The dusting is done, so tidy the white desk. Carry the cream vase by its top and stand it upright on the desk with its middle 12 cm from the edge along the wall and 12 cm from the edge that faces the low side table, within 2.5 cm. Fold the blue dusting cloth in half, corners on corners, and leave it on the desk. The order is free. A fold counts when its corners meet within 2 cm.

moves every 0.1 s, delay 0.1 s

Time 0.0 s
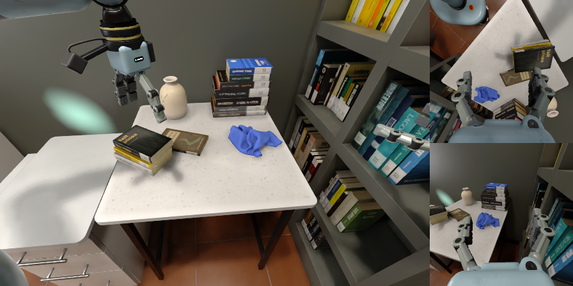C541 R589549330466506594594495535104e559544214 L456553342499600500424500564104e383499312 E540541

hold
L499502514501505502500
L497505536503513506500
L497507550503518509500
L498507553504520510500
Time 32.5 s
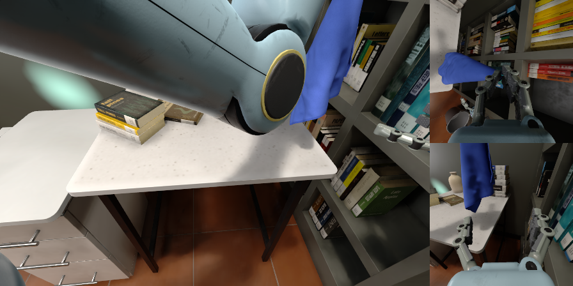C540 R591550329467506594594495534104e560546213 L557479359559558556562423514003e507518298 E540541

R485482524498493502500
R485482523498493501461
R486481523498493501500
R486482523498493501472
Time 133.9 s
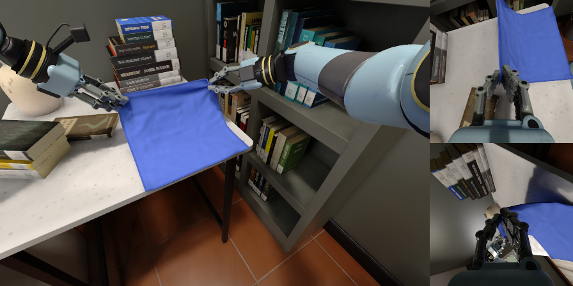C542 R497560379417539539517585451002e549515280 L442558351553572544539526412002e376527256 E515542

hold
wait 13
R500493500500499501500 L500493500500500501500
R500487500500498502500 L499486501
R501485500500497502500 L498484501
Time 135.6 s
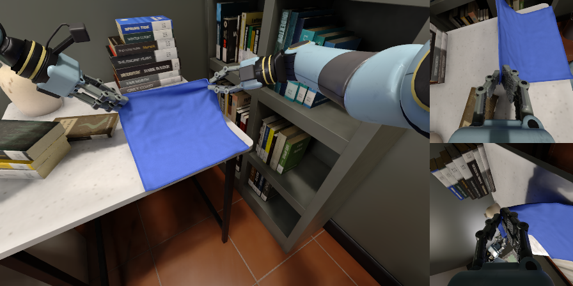C542 R496559379416539539517585451002e549514280 L442558351552573544539526412002e375526256 E515542

R501487499500497502500 L499487501501501500500
R501489499500498501500 L499489501
R500490499500498501500 L499490501500500500500
R500494500
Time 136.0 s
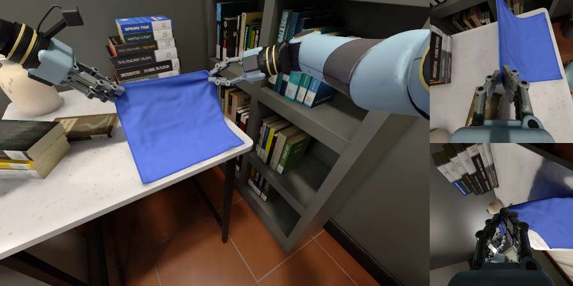C542 R497553379414537536517586452002e550512281 L442552351552573544538527411002e373522258 E515542

R500497500 L500498500
hold
hold
hold
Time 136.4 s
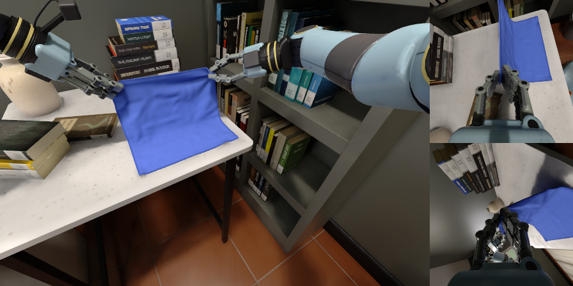C542 R497552379414537535517586452002e550511282 L442551351552573544538526411002e372521258 E515542

hold
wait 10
R500509500501501496500 L500509499503500501500
R500518500502501493500 L501518499505500503500
R500519500502501493500 L501520499506500503500
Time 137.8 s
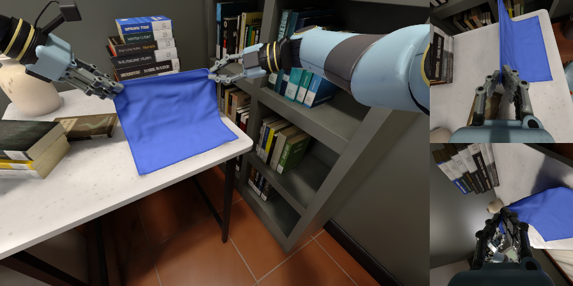C542 R497553379414538535519586452002e550512281 L442552351552573545538528412002e372522258 E515542

R501515500501501494500 L500516498507500504500
R501510498500499495500 L501510495507501504500
R502505494500497495500 L503505492507502505500
R505502489499493494500 L506502486507504505500
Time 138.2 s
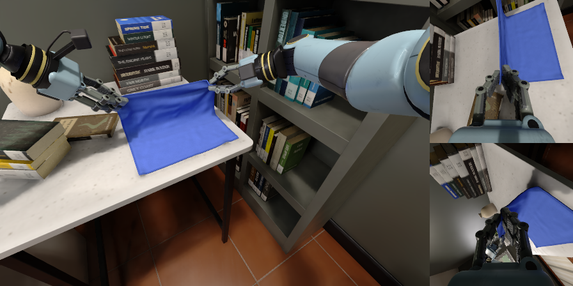C542 R497560378418545536526585453002e549511282 L442559351548571552536538415002e375527253 E515542

R506502484499490494500 L508501480506505505500
R507501483500489495500 L509502479506504505500
R508503482500489495500 L509504480505504504500
R509505482499490495500 L510506480505504503500
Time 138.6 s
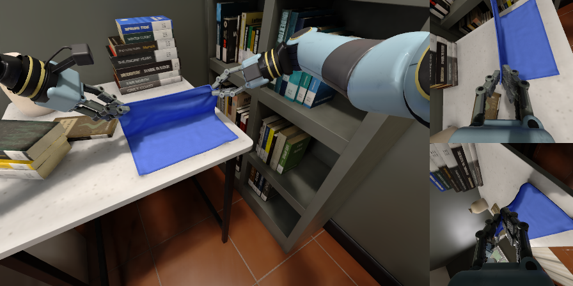C542 R499561373418552526538582457002e549513281 L445560343546569556528549417002e373527247 E515542

R510507482499492495500 L510509480506504502500
R510510482499494496500 L511511481506503502500
R509512482499495497500 L511512482505503502500
R509512484499496499500 L510513483505503502500
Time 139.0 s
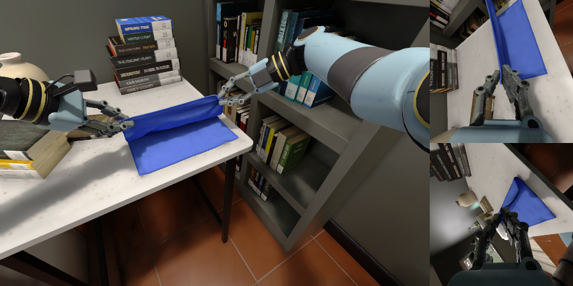C542 R503565366420558516549578462002e550518278 L450564335546566559521557420002e375530238 E515542

R508512486499498499500 L509514484506502503500
R507513487499499500500 L508514486506502503500
R506514487499500500500 L508514487505502503500
R506515489499501500500 L507516488505501503500
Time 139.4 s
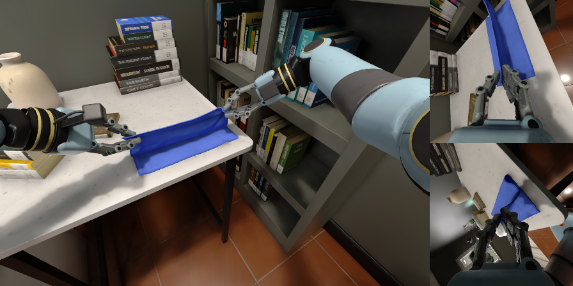C542 R507570359420559512551577462002e551524274 L454570329546562563516564425002e383537227 E515542

R505515491499501500500 L506515489504500503500
R503509494 L503509493503500502500
hold
hold
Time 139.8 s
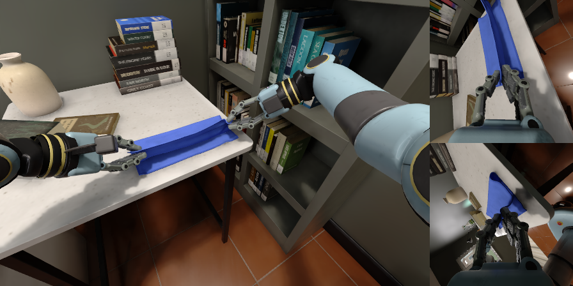C542 R511570353420559513550577460002e553523267 L458570323544560566512569429002e393537216 E515542

L500500500
L500499500
R499495501499499500500 L499495501499500500500
R498489503498498501500 L498490503499500499500
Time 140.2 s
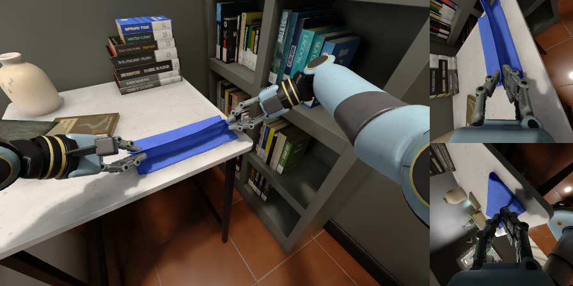C542 R509576356420559512551577461002e551529270 L456575325544560567513569429002e392542217 E515542

R497485505498497501500 L498486504
R497483506 L497483505500501500500
R496482508499499501500 L495482507
R495482509499499501500 L494482509501501501500
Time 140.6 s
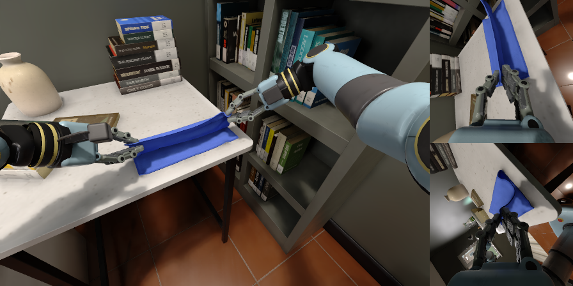C542 R508570357419559508551576461002e552524274 L455570326544561566513568428002e386539222 E515542

R494482510500499502500 L494483511
R493483511501501502500 L493484512501500502500
R492484514502503502500 L492484513502500502500
R491485516502504502500 L491484515502500503500
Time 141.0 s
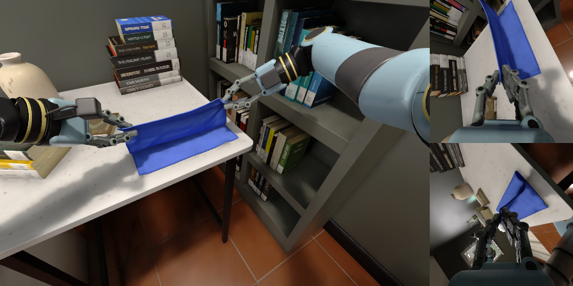C542 R505563362418557508550577461002e552517279 L452563331544561566511569429002e378533230 E515542

R490487517502505502500 L489487517502499503500
R490490517502507503500 L489490518502498502500
R490495516502509504500 L490495516501498501500
R491501515502510505500 L491500515501497500500
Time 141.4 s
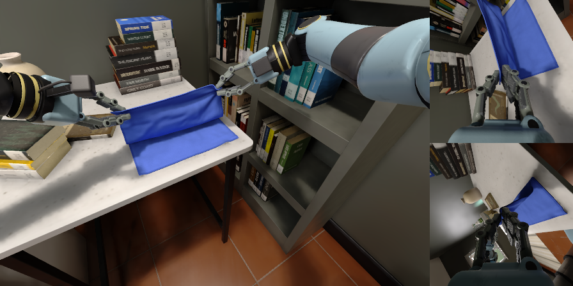C542 R501558369417553515544580459002e551511282 L448558338541561568510571430002e373527238 E515542

R492506513500512507500 L492505513500497499500
R493510512499513508500 L493509512499497498500
R494512510499513508500 L493511510499497497500
R495511508498512508500 L495510508499497497500
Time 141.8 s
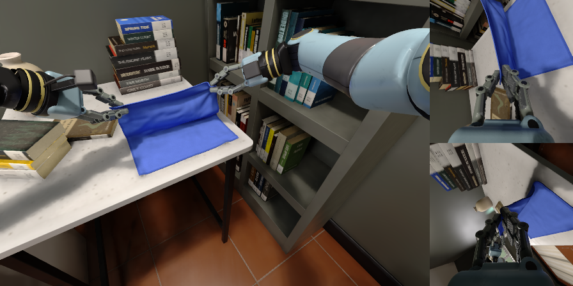C542 R497560375416545529529584453002e549512281 L444559344539561569513570430002e374529241 E515542

R498507505499508505500 L497506504
R500503502500504502500
hold
hold
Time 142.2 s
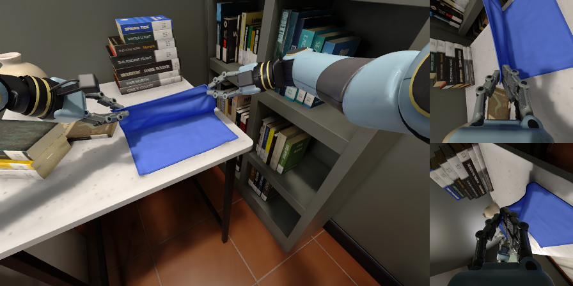C542 R496563377417539538516584449002e548516279 L443562346539560569517569430002e376531240 E515542

hold
hold
hold
hold
